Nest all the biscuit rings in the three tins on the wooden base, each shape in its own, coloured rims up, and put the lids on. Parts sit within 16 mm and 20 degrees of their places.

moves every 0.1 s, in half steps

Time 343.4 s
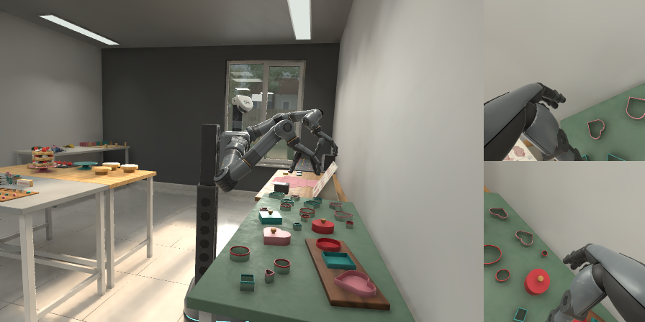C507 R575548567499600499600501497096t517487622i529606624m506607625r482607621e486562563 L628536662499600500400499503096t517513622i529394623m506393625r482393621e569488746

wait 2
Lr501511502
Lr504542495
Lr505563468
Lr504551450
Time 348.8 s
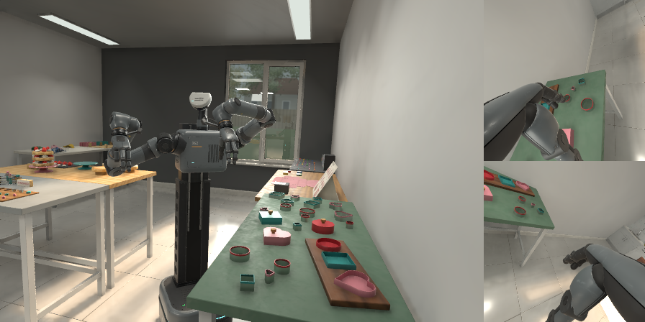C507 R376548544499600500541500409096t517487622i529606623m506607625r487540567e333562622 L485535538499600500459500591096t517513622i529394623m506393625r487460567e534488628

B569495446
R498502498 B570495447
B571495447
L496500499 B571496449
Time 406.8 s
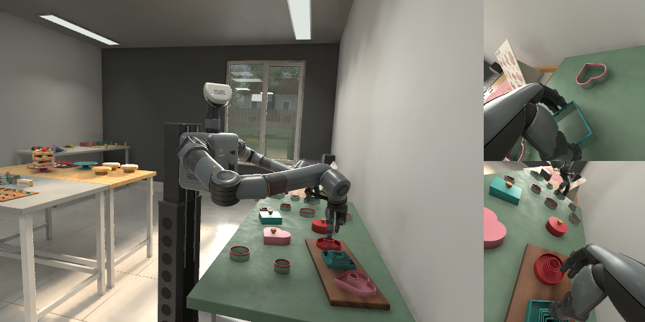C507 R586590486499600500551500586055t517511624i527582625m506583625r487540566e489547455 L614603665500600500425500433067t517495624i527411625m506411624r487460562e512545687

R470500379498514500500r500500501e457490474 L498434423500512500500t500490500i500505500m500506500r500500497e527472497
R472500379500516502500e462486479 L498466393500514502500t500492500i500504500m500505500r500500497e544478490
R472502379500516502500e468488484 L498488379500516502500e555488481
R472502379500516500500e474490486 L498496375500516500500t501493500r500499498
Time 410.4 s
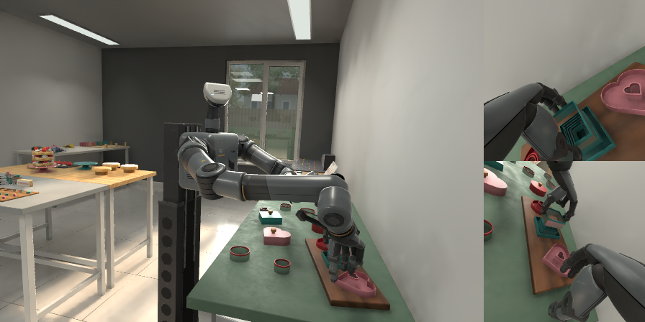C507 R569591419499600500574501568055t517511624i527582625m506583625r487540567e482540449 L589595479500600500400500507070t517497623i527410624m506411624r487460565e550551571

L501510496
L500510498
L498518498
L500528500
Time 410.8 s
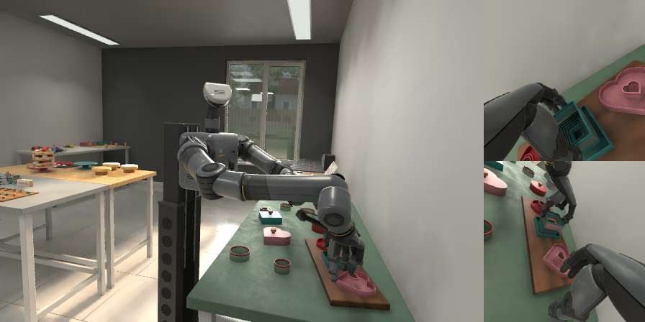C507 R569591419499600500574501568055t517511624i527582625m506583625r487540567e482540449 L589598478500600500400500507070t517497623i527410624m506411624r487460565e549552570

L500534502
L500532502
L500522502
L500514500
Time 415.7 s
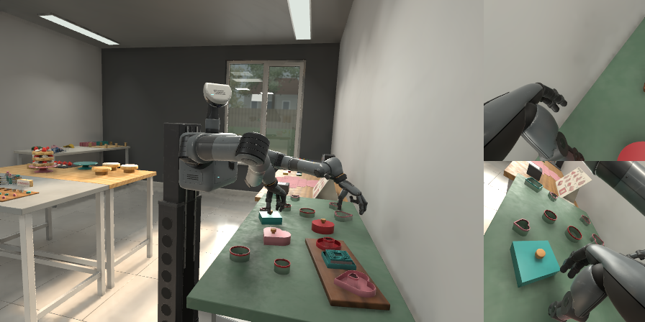C507 R545595573499600499574501567055t517511624i527582625m506583625r487540567e513518472 L633592567500600500417500555083t516503623i528404625m506403625r487460567e558548653

R481504625e567530602
R479504624e556530608
R478504622e546524613
R478508622e533526617
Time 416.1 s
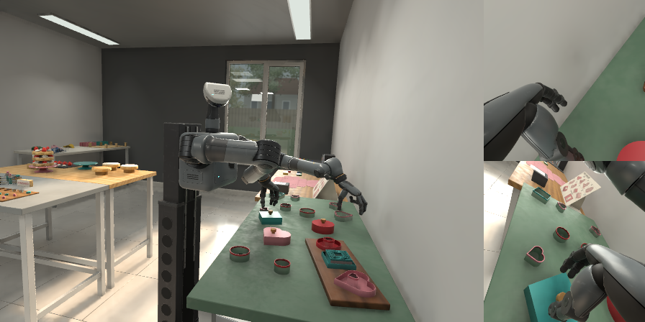C507 R541597600498600499574502567055t517511624i527582625m506583625r487540567e525524496 L633592567500600500417500555083t516503623i528404625m506403625r487460567e558547653

R482510621e521524616
R483524595
R488538559
R494532527
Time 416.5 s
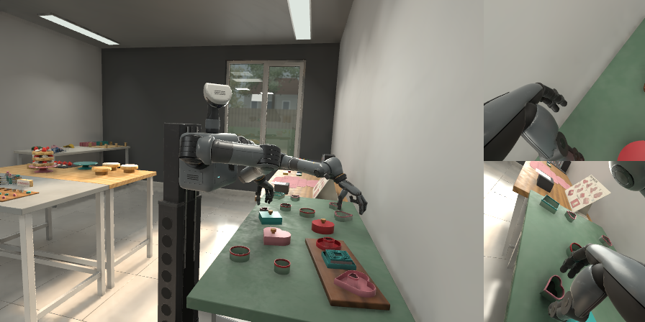C507 R537602621498600499574502567055t517511624i527582625m506583625r487540567e528530516 L633592567500600500417500555083t516503623i528404625m506403625r487460567e558547653

R499514506
R502504498
hold
hold
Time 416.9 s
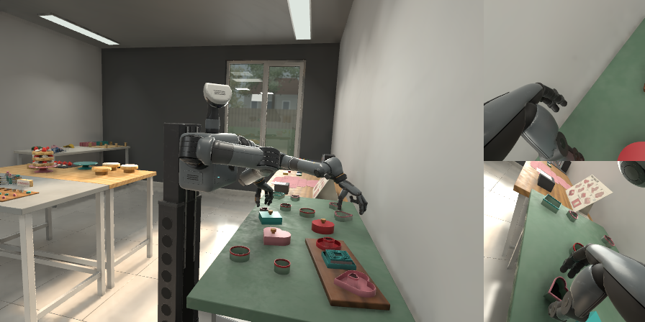C507 R537603622499600500574501567055t517511624i527582625m506583625r487540567e527531518 L633592567500600500417500555083t516503623i528404625m506403625r487460567e558547653

R506502501
R512504504500502498500
R512510504
R504516503500502500500
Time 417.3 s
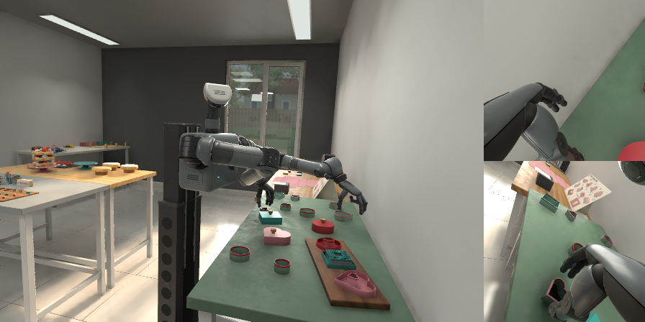C507 R539605622500600500574500567055t517511624i527582625m506583625r487540567e527532518 L633592567500600500417500555083t516503623i528404625m506403625r487460567e558547653

R500520500
R498524500
R500520500
R500514500
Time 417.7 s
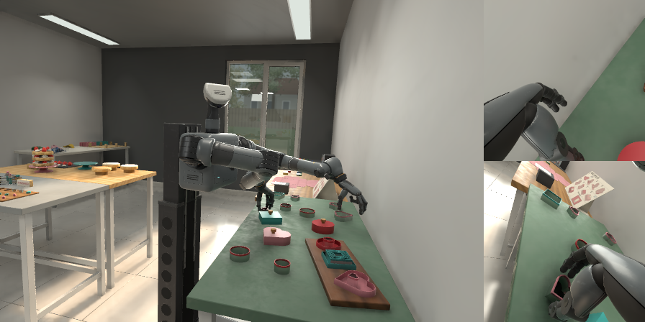C507 R539609623499600500575501566055t517511624i527582625m506583625r487540567e527535519 L633592567500600500417500555083t516503623i528404625m506403625r487460567e558547653

R500508500e497516496
hold
hold
hold
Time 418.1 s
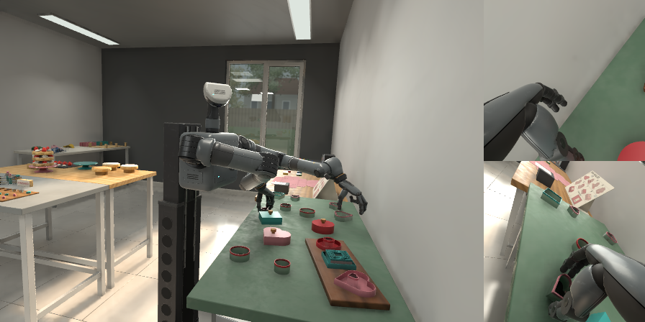C507 R539611622499600500575501566055t517511624i527582625m506583625r487540567e526537519 L633592567500600500417500555083t516503623i528404625m506403625r487460567e558546653

Rt500501500i500499500m500499500
Rt500505500i500495500m500495500
hold
Rt500504500i500495500m500494500
Rt500504500i499495500m500494500
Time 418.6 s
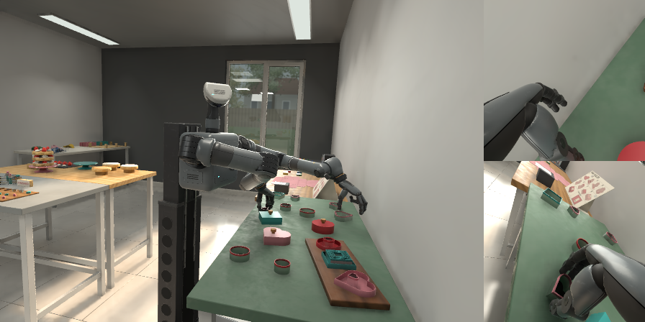C507 R539610622499600500575501566045t517516624i526577625m506577625r487540567e526537519 L633592567500600500417500555083t516503623i528404625m506403625r487460567e558547653

Rt500504500
Rt500504500i500497500
R500496500m500498499
R500480500t500507499i500496499m500496499r500500498
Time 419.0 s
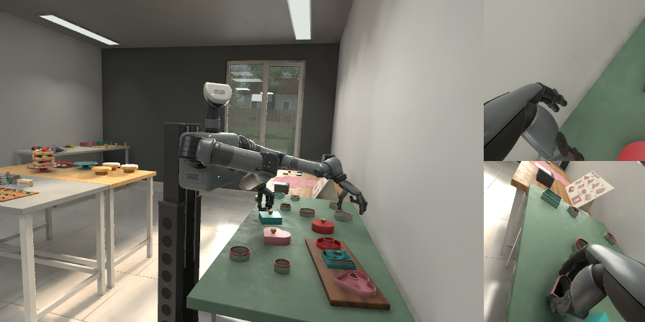C507 R539610622499600500575501566039t517518624i526574625m506573625r487540567e526537519 L633592567500600500417500555083t516503623i528404625m506403625r487460567e558546653

R501460496t501512498i499493499m500494498r500500497
R505434478t500510498i500495499
R514416455i500494499r500500497
R523436420t500507499i500495499m500495499r500500497e497450415
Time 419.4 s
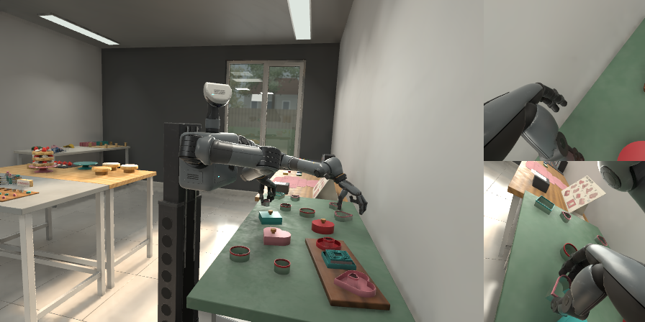C507 R541595616500600500575500566037t517519623i526573625m506573624r487540563e527530512 L633592567500600500417500555083t516503623i528404625m506403625r487460567e558546653

R531468389t501506499m500496499r500500497
R535488373i500496499r500500497
R535498370i500497500m500497500r500501498
R533502371e450476390
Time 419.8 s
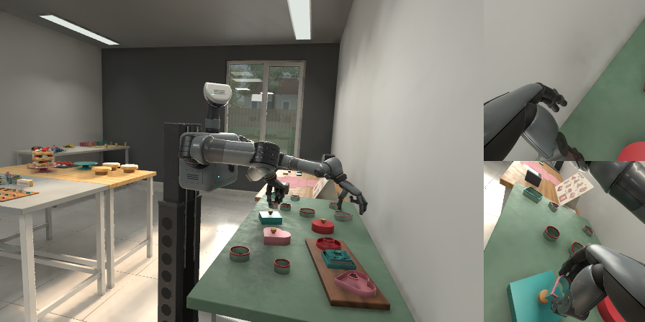C507 R549593588500600500575500566038t517518623i526573625m506573625r487541559e522524487 L633592567500600500417500555083t516503623i528404625m506403625r487460567e558547653

R533502373r500501499e443470400
R535500373t500506499
R535500373t500505499
R535502373t500504500i500497499m500497499r500500501
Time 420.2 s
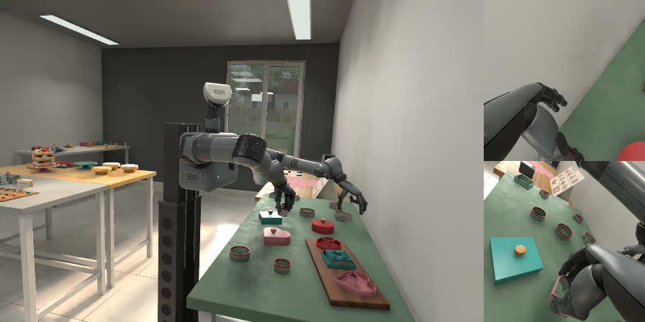C507 R556593561500600500575500566038t517518623i526573625m506573625r487542559e508518466 L633592567500600500417500555083t516503623i528404625m506403625r487460567e558547653

R535500373t500503500r500500502
R537500374i500498500m500498499e435454457
R537500374t501506499r500500502
R537498374t501507499m500498499r500500501
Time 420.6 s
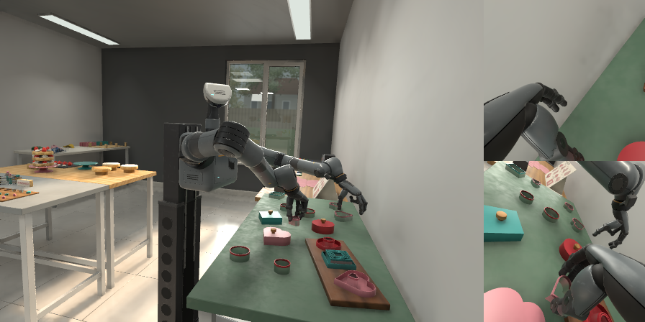C507 R564593533499600500575500567038t517518623i526573625m506573625r487541561e493510456 L633592567500600500417500555083t516503623i528404625m506403625r487460567e558547653

R535500373i500497499r500500499
R535500372t500505499r500500499
R537500372498502500500t500505500
R537498374t501507500m500496500
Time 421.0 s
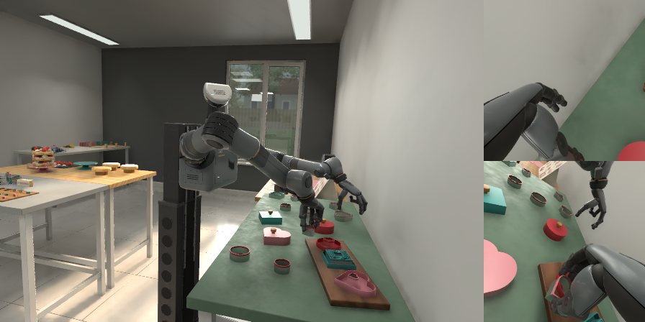C507 R572593505500600500575500566038t517518624i526572624m506572624r487541560e485503453 L633592567500600500417500555083t516503623i528404625m506403625r487460567e558547653

R535500373t501509499i500496499m500496499r500500499
R535502373r500501498
R535502372t501507499i500497500
R535500373t500505499m500497499e506530497
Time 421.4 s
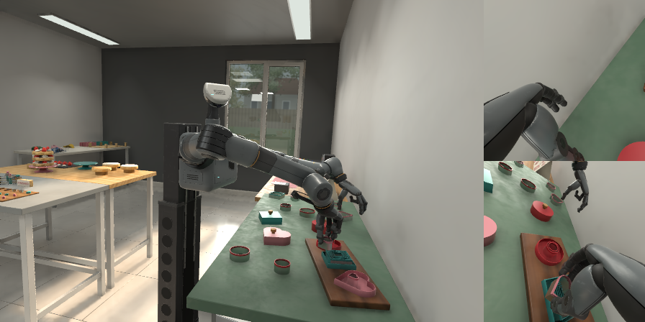C507 R579593477499600500575500566037t517518624i526573625m506572624r487542559e481512449 L633592567500600500417500555083t516503623i528404625m506403625r487460567e558547653

R535500373
R537500374m500498500r500499501
R534502377t500505500i500498500r500499502
R528504399
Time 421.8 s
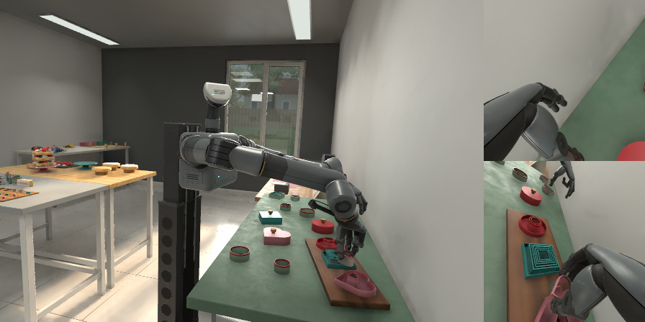C507 R587593450499600501575500566038t517518624i526573625m506573625r487541560e488520451 L633592567500600500417500555083t516503623i528404625m506403625r487460567e558547653

R520510424
R511506459t501504499r500500501
Rt501503499r500500502
Rm500498499r500499502
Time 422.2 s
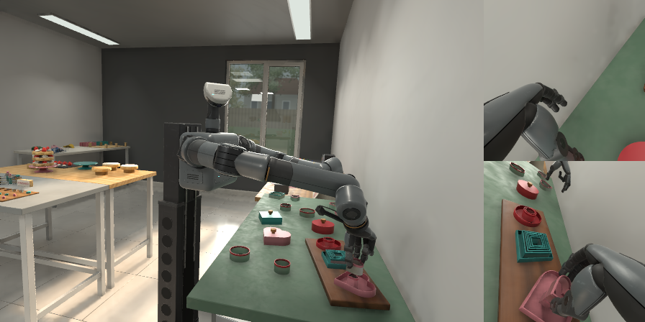C507 R589594443499600501575500566038t517518623i526573625m506572625r487541562e493525454 L633592567500600500417500555083t516503623i528404625m506403625r487460567e558546653

Rt500502500i500498500r500499502
R498500498498500500500t500504500
Rt500505500 L500500498e495526493
R500500500t500506499i500498499r500500499 Le490554483
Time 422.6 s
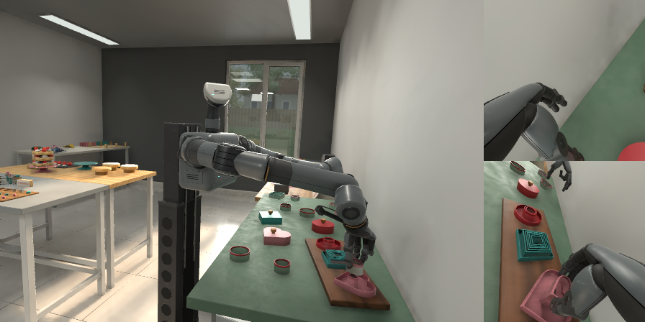C507 R588594443499600500575501566038t517518624i526573625m506572625r487540563e493524453 L633592567500600500417500555083t516503623i528404625m506403625r487460567e557549652

Rt500504500 Le485564478
Rm500498500 Le483564474
Rt500505500 Le482562467
Rt500506499i500497500m500497500r500501499 Le483560461
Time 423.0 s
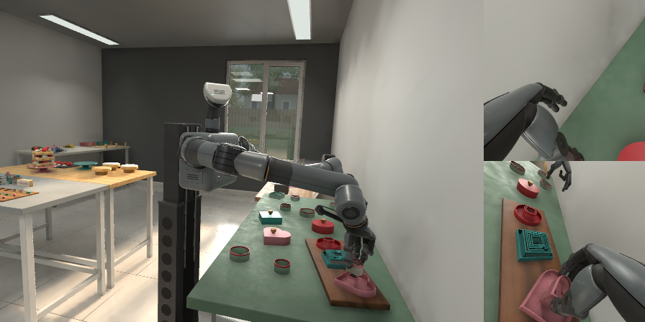C507 R588594443499600500575501566038t517518624i526573625m506573625r487540562e493524453 L633592567500600499417500555083t516503623i528404625m506403625r487460567e554562647

Rt500505499 L500500502e485550464
Rt500504499i500498499m500498499 Le491528479
Rt500503499i500498499r500500501
Ri500499500
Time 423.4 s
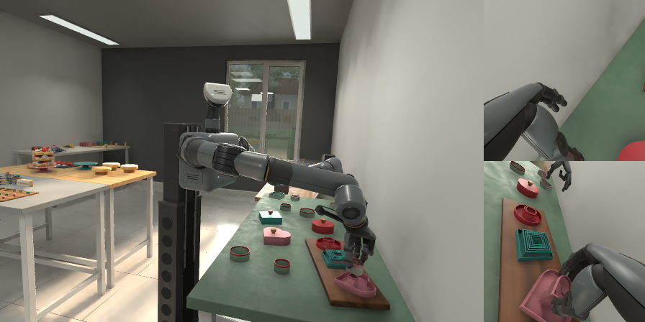C507 R588594443499600500575501566038t517517623i526572624m506572625r487541562e493524453 L633592567500600500417500555083t516503623i528404625m506403625r487460567e552569642

Rt501506499i500497500
Rt501510499i500495500m500496499r500500499
R500504500500502500500t501511499m500495499r500500497
R500512500500504500500t501510499e504496501
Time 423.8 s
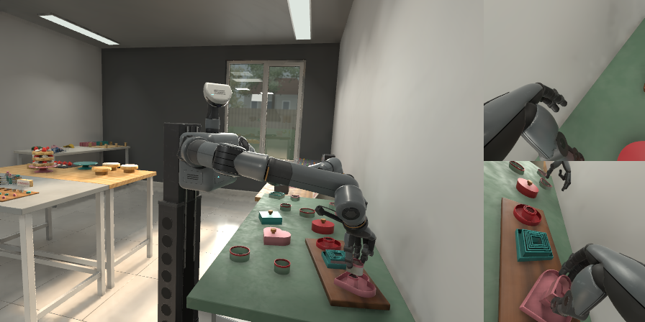C507 R589595443499600500576501566037t517519623i526573625m506572625r487541560e493525453 L633592567500600500417500555083t516503623i528404625m506403625r487460567e552569642

R500518500t501507499m500496499r500501497
R500520502t500505499i500496499
R500526502t500504499i500497499m500497499
R498534500t500503500m500498500r500499502
